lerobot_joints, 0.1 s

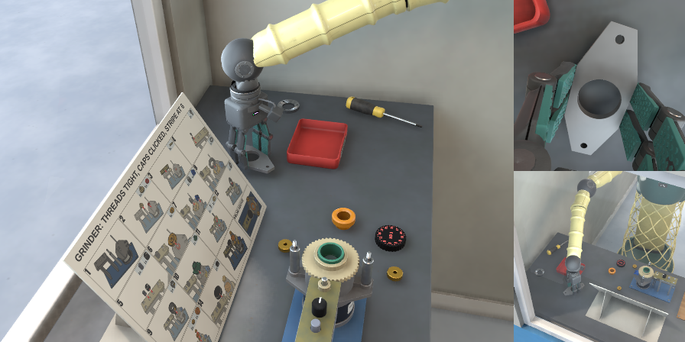R joints 92 27 56 45 -64 -69 -126, 996 -370 38, -1 0 -100, 67 75 0, 56. Torso joints 732. Base. Camera 844 585 760, 11 -77 -63, -99 -10 -5
{"j1.pos": 92.1, "j2.pos": 27.2, "j3.pos": 56.1, "j4.pos": 44.8, "j5.pos": -64.0, "j6.pos": -69.4, "j7.pos": -126.1, "grip.pos": 50, "t1.pos": 732.0, "forward.pos": 0.0, "left.pos": 0.0, "turn_left.pos": 0.0}

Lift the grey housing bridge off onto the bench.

{"j1.pos": 91.0, "j2.pos": 26.7, "j3.pos": 55.8, "j4.pos": 44.0, "j5.pos": -63.9, "j6.pos": -68.0, "j7.pos": -126.0, "grip.pos": 41, "t1.pos": 732.2, "forward.pos": 0.0, "left.pos": 0.0, "turn_left.pos": 0.0}
